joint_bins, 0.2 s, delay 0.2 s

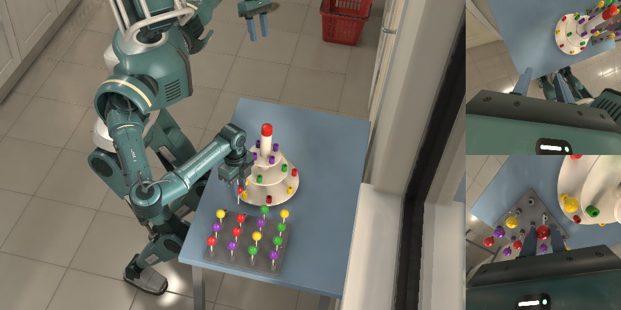R joints 72 53 -71 121 -105 99 -97, 409 -213 132, 13 -4 -99, 31 95 0, 26. L joints 115 83 -67 133 -59 96 -144, 294 259 353, 31 -29 -91, -42 -90 15, 44. Torso joints 333. Base. Camera 821 -1385 1577, -24 65 -72, 93 36 2

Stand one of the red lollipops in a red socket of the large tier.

130 117 127 143 130 132 126 2 128 128 128 128 128 128 128 102 128 128 128 128
